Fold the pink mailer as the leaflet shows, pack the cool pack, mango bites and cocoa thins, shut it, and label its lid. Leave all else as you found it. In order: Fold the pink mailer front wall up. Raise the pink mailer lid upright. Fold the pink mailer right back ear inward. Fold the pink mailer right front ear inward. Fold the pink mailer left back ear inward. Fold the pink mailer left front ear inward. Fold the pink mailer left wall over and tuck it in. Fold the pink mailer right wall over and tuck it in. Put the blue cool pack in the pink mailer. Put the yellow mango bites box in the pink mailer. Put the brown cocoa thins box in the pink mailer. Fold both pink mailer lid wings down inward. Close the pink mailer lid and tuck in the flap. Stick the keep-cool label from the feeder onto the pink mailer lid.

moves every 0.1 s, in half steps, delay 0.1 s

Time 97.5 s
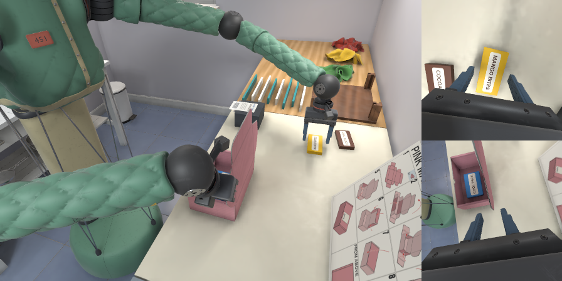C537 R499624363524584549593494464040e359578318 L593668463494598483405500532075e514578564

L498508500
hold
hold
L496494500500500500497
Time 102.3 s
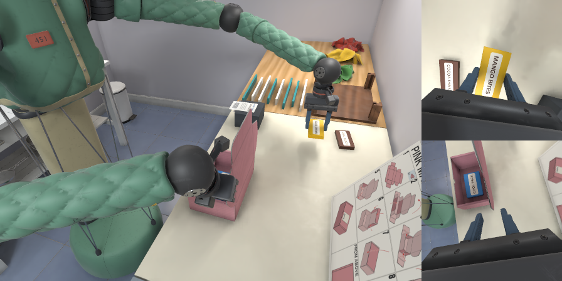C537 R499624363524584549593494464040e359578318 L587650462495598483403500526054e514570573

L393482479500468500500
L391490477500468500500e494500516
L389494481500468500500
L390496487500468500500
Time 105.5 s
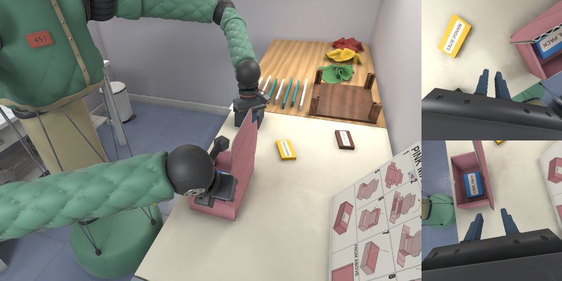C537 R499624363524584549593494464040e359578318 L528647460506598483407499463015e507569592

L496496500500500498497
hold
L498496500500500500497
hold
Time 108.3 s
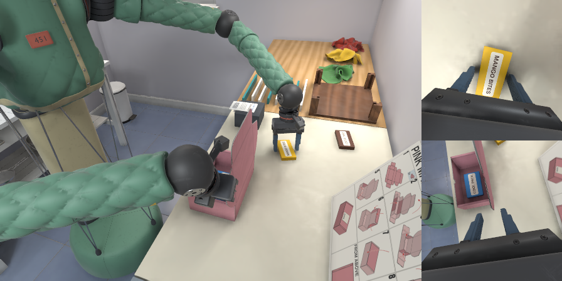C537 R499624363524584549593494464040e359578318 L563671457500599483400500499072e510579577

L496498498500500500497
hold
L498496500500500500497
hold
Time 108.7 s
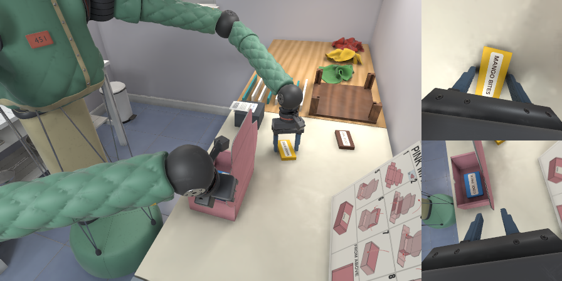C537 R499624363524584549593494464040e359578318 L563671457500599483400500499066e510579576

L498496500500500500497
hold
L496496500500500498497
hold
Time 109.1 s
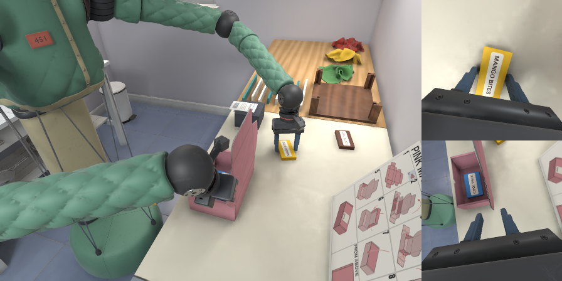C537 R499624363524584549593494464040e359578318 L563671457500599483400499499063e510579576

L498496500500500500497
hold
L498496500500500500497
hold
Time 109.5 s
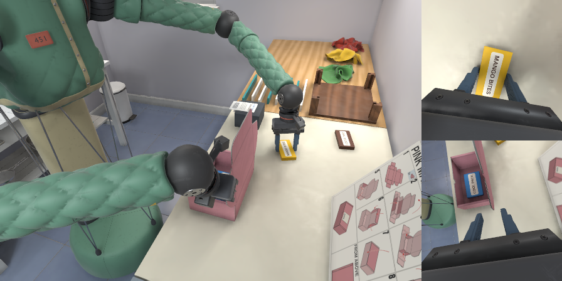C537 R499624363524584549593494464040e359578318 L563671457500598483400500499054e510579577

L496496500500500500497
hold
hold
L498496500500500500497
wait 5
L498488500
L498478500
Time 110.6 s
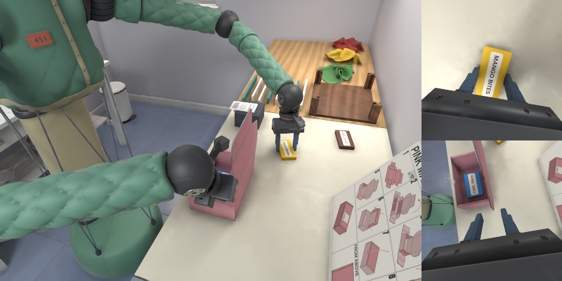C537 R499624363524584549593494464040e359578318 L563671457500598483400500499054e510579577

L498462498e508486488
L496448498
L498434500
L498432502
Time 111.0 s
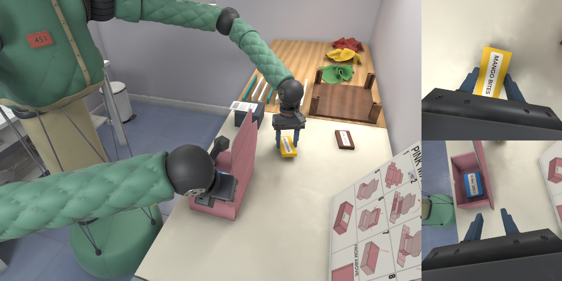C537 R499624363524584549593494464040e359578318 L563665457500598482400500499054e511575578

L498436500
L496454500
L496472500
hold
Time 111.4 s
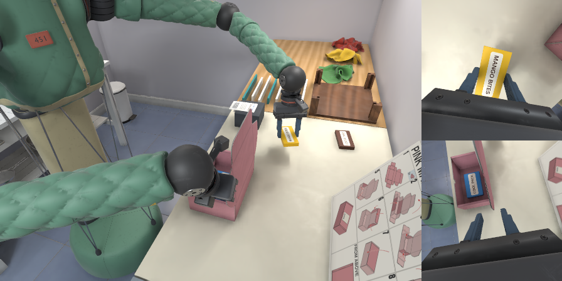C537 R499624363524584549593494464040e359578318 L563653457500598483400500499054e511571580

hold
hold
L498496498
L494494500500498498500
L480486507500494498500
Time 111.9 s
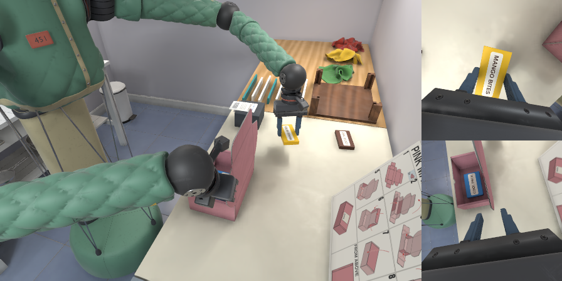C537 R499624363524584549593494464040e359578318 L563652457500598483400499499054e511571580

L458478517500488500500
L431474528500482500500
L409476537500476500500e485488544
L395482541500470500500e481488551
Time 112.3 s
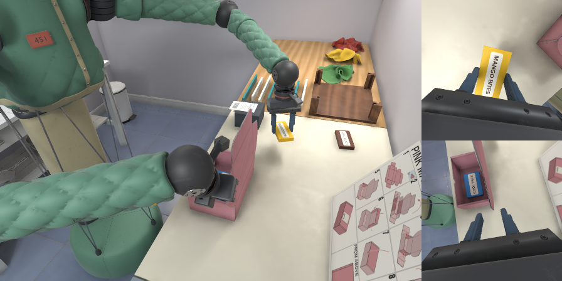C537 R499624363524584549593494464040e359578318 L556649460502598483400500491054e509570586

L393490541500468500500e481492545
L391498539500470502500
L395498533500470502500
L396498511500466502500
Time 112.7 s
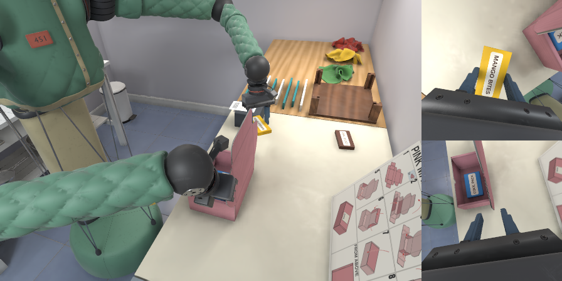C537 R499624363524584548593494464040e359578318 L534647468506598483405500470054e504566599

L399498483502462500500
L414496442500460500500
L436498414500462500500e533544407
L455498399500466502500e537542389
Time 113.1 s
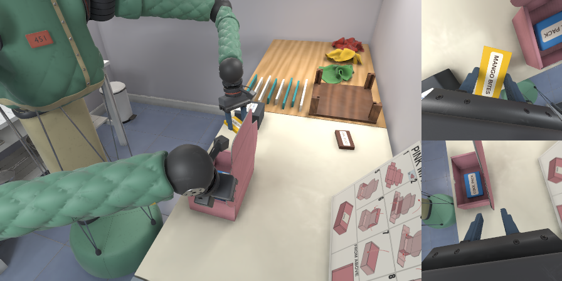C537 R499624363524584548593494464040e359578318 L515647465510598485416500446054e504570598

L463496393500470502500e535544381
L467496393500470500500e529544377
R496496502 L467496395500472500500e522544375
L467494393500470500500e518540371
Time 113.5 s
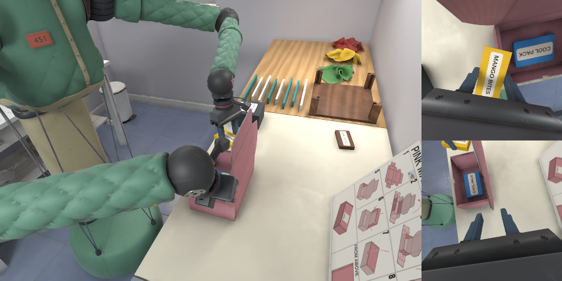C537 R499625363524584549593494464040e359578318 L507648445512599488430500428054e510578576

L469496395500470500500e512538374
L467498391500470498500e506538368
L469500393500472498500e498538372
L469506399500472498500e493536378
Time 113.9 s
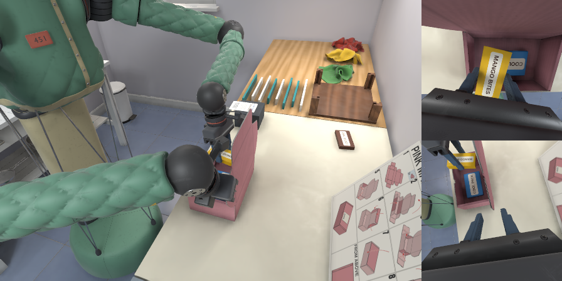C537 R499624363524584549593494464040e359578318 L500648420515599492449500414054e513587546

L471516405498474500500e487534384
L484540434498482500500
L497560466500490500500
L506564492
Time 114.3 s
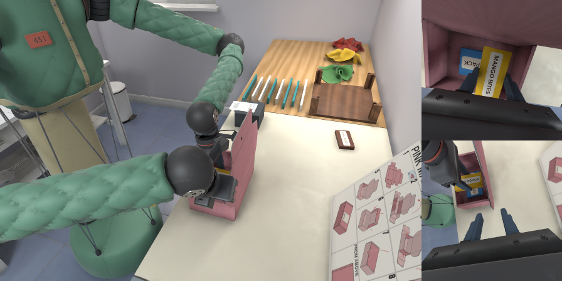C537 R499624363524584549593494464040e359578318 L496652403516599494463500407054e511592531

L504556500
L502538502
L500524502498500498510
L500510502
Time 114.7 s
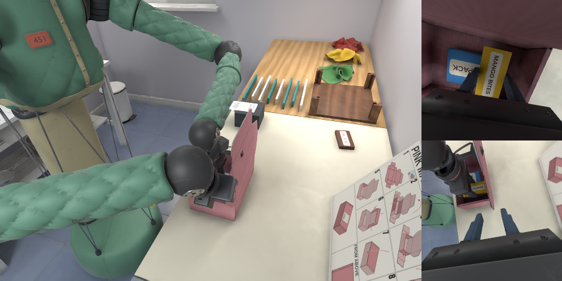C537 R499624363524584549593494464040e359578318 L497665402516599494464501407054e508598529

L498502502
hold
hold
hold
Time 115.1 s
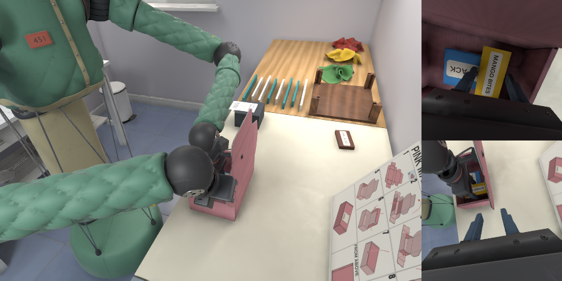C537 R499624363524584549593494464040e359578318 L497666402517598494464500407064e508598529

hold
hold
L502498504
L502498506
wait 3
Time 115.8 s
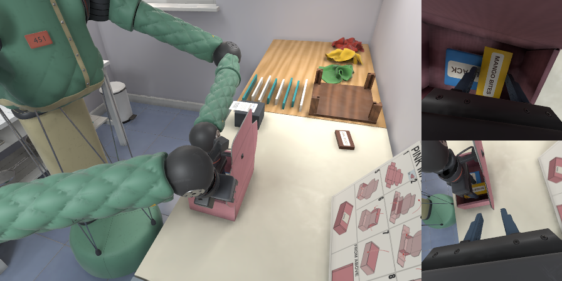C537 R499624363524584549593494464040e359578318 L497666402517598494464500407064e508598530

L498484502e504492488
L498466502
L496438502
L494418510500502500503
L501418536500508502500
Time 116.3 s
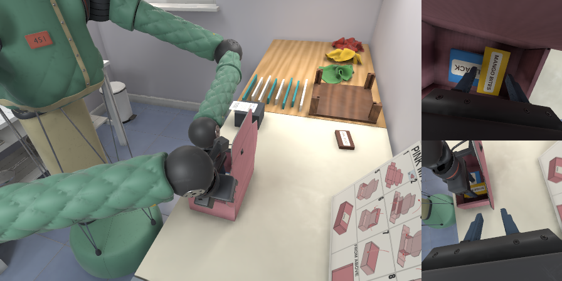C537 R499624363524584549593494464040e359578318 L497660402517598494464500407064e510595530

L512442570502514502505e518462558
L523470595504520502500
L529490605504524502500
L531504609504524502500
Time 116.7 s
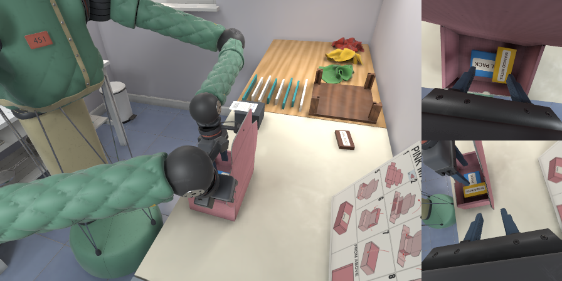C537 R499624363524584549593494464040e359578318 L500648417515599494454501411069e513587548

L533504607502524502505e495474600
L533502607502524502500e493468600
L531500605504524502503e489470596
L529502607504524502500e485470594
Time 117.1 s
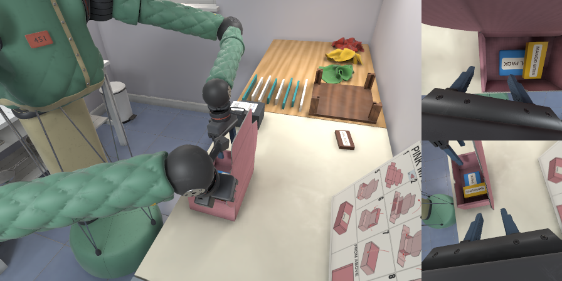C537 R499624363524584549593494464040e359578318 L506649436513599493441502419074e512582565

L531502607504526502500
L537504605504526502500
L545504601504528502505
L562504580504528502500
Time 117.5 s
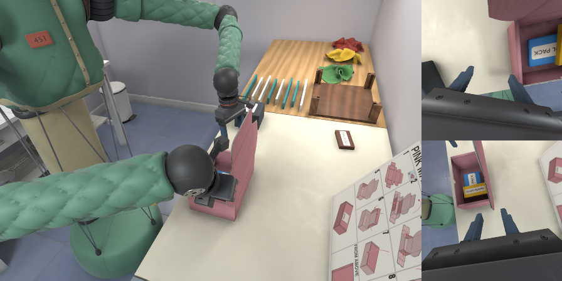C537 R499624363524584549593494464040e359578318 L515650461510599493425503434082e506573592

L582504556504530502500
L597502527504530502500e506486494
L604502503504528502500e517494467
L608500487504526500500e523504449
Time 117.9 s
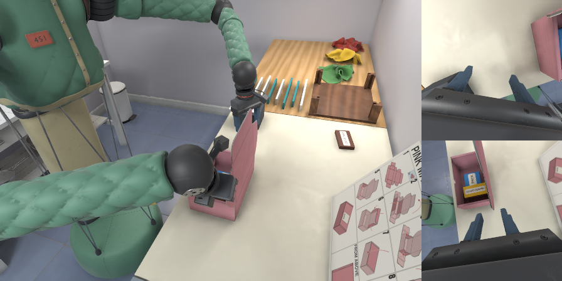C537 R499624363524584548593494464040e359578318 L529651471507600494414503449082e505569596

L608502483504524500503e524510441
L606500483502524500500e522510441
L608498487502524500500e524510433
L608498491502524500500e522510433
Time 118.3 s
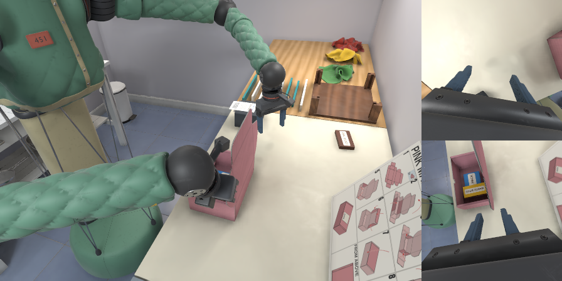C537 R499624363524584549593494464040e359578318 L552652468505600495406503465085e509569588

L606500495504524500500e522512429
L608502499504524500500e522512425
L610502501504526500500e522512419
L610500503502526500500e522512413
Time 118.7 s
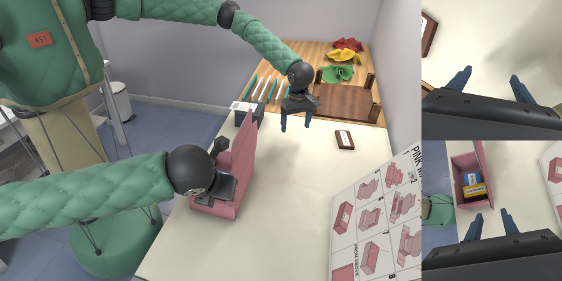C537 R499624363524584548593494464040e359578318 L575653467503600496402502482085e512570578

L606500505502524500500e519512409
L606500505504524500500
L608500505504524500500
L608500503504524500500
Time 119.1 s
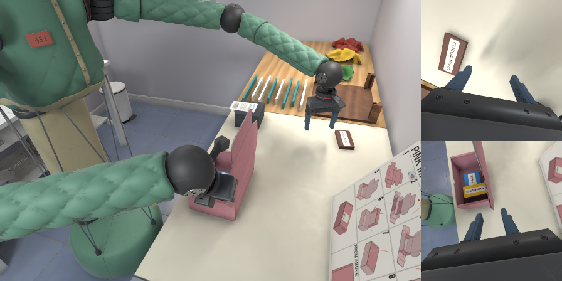C537 R499624363524584548593494464040e359578318 L598654468501600498400501500085e516570564

L606500503502524500500
L582500502502520498500
L560498504502514498500
L528496503502508498500
